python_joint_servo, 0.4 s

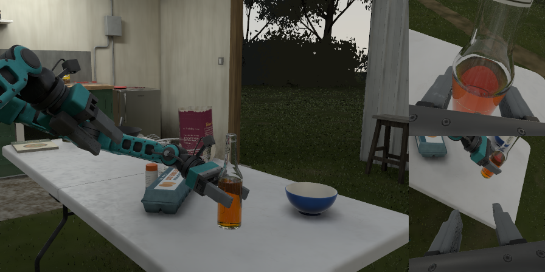R joints 82 27 -68 123 -120 77 7, 429 39 280, 50 53 -68, 86 -21 47, 48. L joints 51 44 -57 74 -94 17 -25, 681 230 113, 81 -47 -34, -50 -87 0, 64. Torso joints 125. Camera 713 -702 434, -12 98 -18, 99 12 1
right.servo_j([1.435, 0.477, -1.180, 2.139, -2.090, 1.336, 0.114])
right.gripper.move(0.048)
left.servo_j([0.886, 0.770, -0.993, 1.294, -1.641, 0.305, -0.429])
left.gripper.move(0.064)
torso.move(0.125)

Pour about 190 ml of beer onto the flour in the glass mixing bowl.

right.servo_j([1.435, 0.477, -1.180, 2.141, -2.090, 1.337, 0.115])
left.servo_j([0.910, 0.788, -0.996, 1.325, -1.689, 0.324, -0.357])
left.gripper.move(0.054)
